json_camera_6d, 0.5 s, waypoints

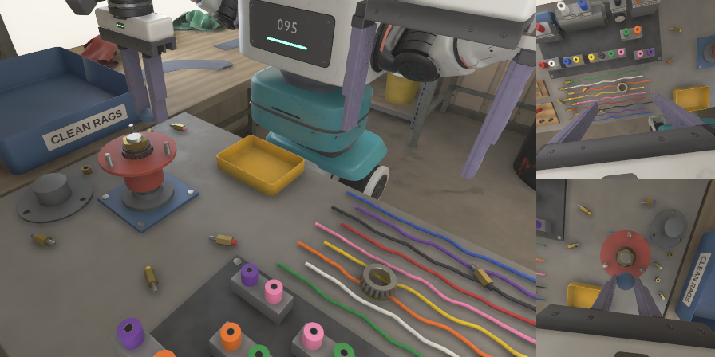R -211 -122 643, -3 79 61, -81 -37 44, 40. L 153 -43 395, -2 78 62, -77 -41 49, 128. Base. Camera 1326, 2 -79 -62
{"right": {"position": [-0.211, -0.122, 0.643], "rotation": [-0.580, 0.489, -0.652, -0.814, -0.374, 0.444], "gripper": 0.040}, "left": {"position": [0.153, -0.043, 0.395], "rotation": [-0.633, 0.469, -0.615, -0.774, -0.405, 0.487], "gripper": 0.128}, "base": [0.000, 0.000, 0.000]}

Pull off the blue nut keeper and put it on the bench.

{"right": {"position": [-0.169, -0.136, 0.750], "rotation": [-0.519, 0.521, -0.677, -0.854, -0.339, 0.394], "gripper": 0.030}, "left": {"position": [0.153, -0.044, 0.396], "rotation": [-0.633, 0.469, -0.616, -0.774, -0.404, 0.488], "gripper": 0.128}, "base": [0.000, 0.000, 0.000]}
